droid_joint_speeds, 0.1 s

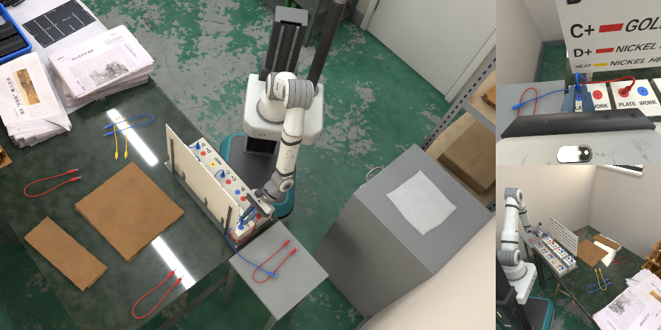R joints -6 37 127 -116 41 160, 592 -81 139, 55 -54 -63, -70 -71 0, 11. Torso joints 506. Base. Camera 1343 -179 1888, -50 4 -87, -9 99 10

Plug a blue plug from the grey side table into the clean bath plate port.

[-0.02, 0.14, -0.06, -0.06, 0.04, 0.10, 1.00, 0.001, 0.000, 0.000, 0.00]
